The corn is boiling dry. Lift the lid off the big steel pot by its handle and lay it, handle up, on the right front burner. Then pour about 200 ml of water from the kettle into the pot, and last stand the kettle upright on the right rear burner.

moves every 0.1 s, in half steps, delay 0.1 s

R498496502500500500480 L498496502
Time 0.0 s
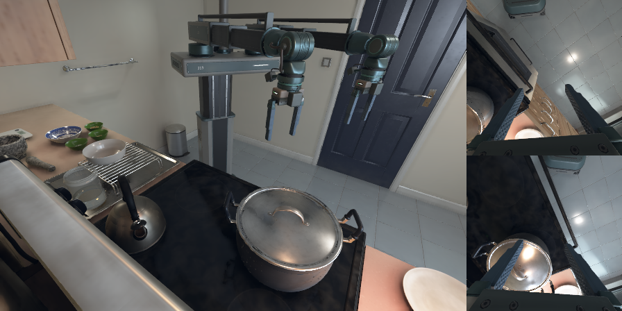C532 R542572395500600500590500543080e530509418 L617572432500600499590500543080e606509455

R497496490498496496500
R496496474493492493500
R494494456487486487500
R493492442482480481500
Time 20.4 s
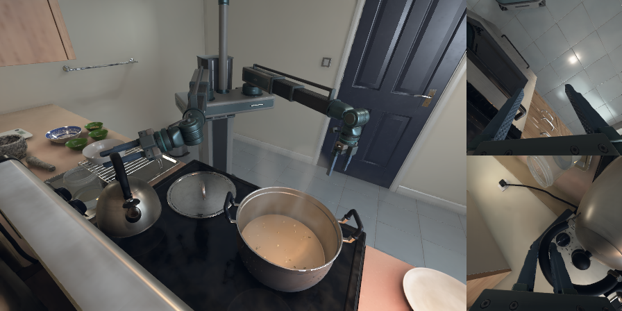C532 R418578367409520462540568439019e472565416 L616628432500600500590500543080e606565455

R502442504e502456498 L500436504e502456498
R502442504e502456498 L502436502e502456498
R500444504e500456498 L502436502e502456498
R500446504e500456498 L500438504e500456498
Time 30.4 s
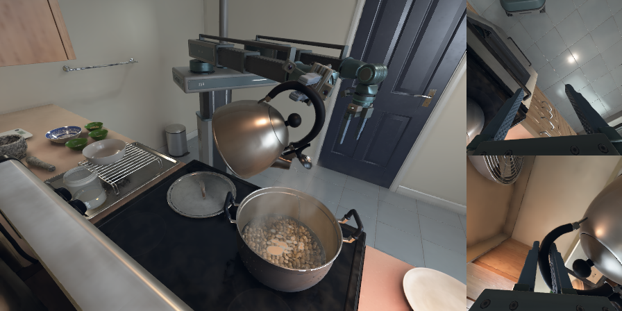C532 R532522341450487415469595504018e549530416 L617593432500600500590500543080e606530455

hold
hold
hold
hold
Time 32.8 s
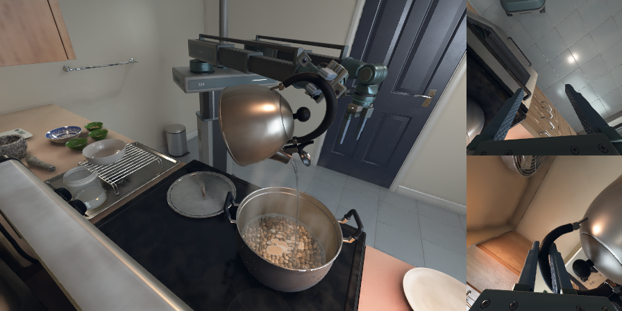C532 R539518339452481415452588508018e554530414 L617593432500600500590500543080e606530455

hold
hold
hold
hold
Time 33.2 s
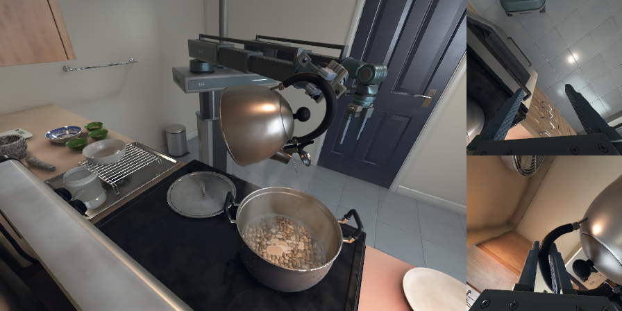C532 R539518339452481415452588508018e554530414 L617593432500600500590500543080e606530455

hold
hold
hold
hold
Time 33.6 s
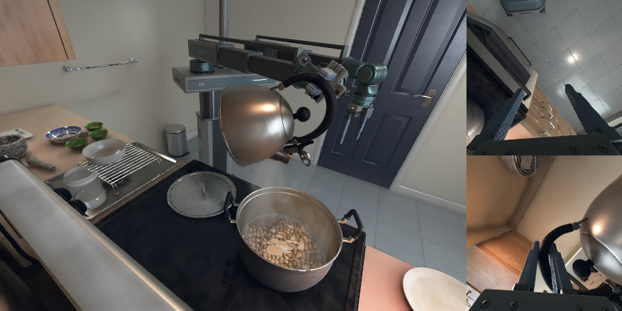C532 R539518339452481415452588508018e554530414 L617593432500600500590500543080e606530455

hold
hold
R489496507500500498500
R475500510497500490500
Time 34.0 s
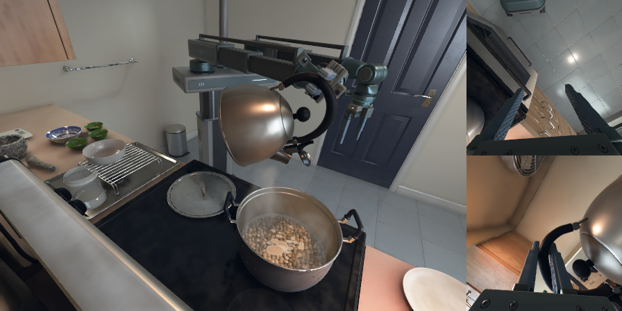C532 R538519339451482415454588507018e554530414 L617593432500600500590500543080e606530455

R459506513494500480500
R449510516494500474500
R445514516494500472500
R445514516494500472500
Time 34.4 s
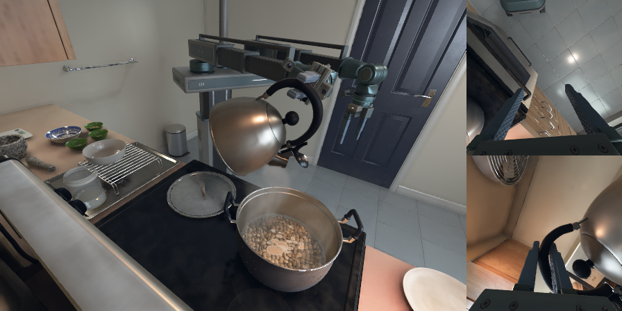C532 R528522342449487415472596503018e546530416 L617593432500600500590500543080e606530455

R447514518492500471500
R447514518492500471500
R449514516492500471500
R449514516492502471500
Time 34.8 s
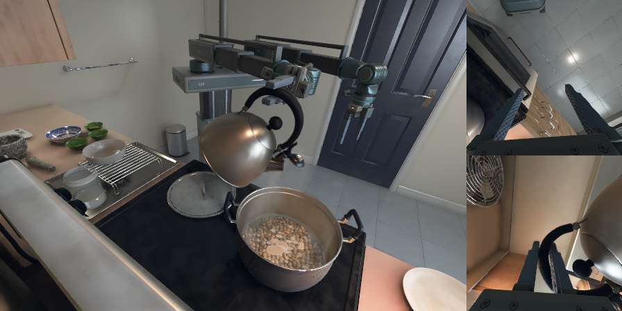C532 R517527345447494416495600496018e537530420 L617593432500600500590500543080e606530455

R445512516490504471500
R437510519490506471500
R428508522488508471500
R418508523488512473500
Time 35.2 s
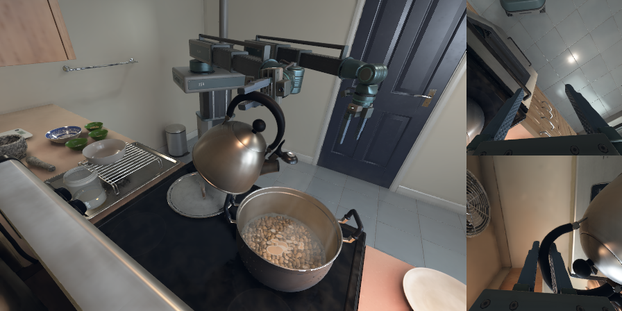C532 R504530348443500418518598488018e528530422 L617593432500600500590500543080e606530455

R406508526488516473500
R402506526488518475500
R398504526488520477500
R398504526488522479500
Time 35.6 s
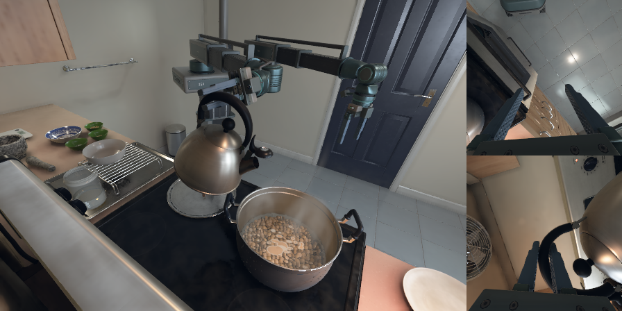C532 R484533352433504425532592476018e515530423 L616593432500600500590500543080e606530455

R396504528488522481500
R396504528489522483500
R398504526491524485500
R398506526491524487500
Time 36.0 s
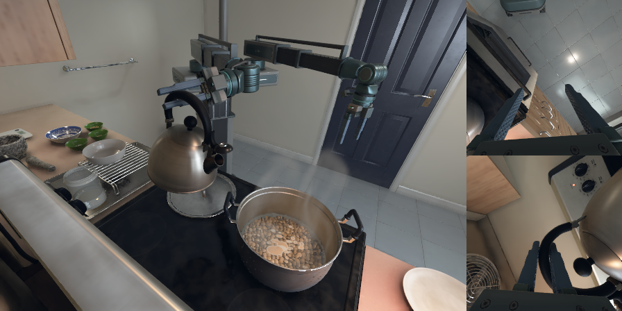C532 R462535357423507437538585463018e502530421 L616593432500600500590500543080e606530455

R396506526491524487500
R396504528489524487500
R398504528489526489500
R402506528491526489500
